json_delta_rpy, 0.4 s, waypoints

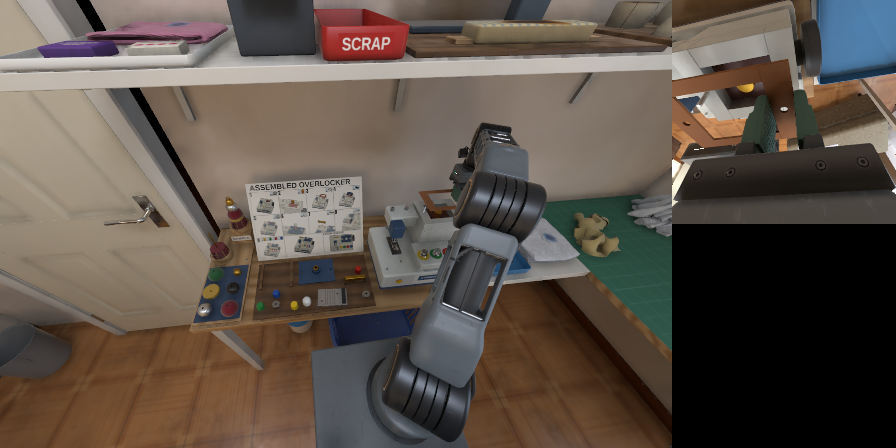R 514 -320 287, -1 0 -100, -3 -100 0, 23. Base. Camera 19 155 749, 68 -10 -73, -14 -99 0

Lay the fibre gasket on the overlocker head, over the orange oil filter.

{"arm": {"position": {"x": 0.2, "y": -1.4, "z": -15.7}, "rotation": {"roll": -0.2, "pitch": -0.1, "yaw": 0.0}, "grip": 0.00}}
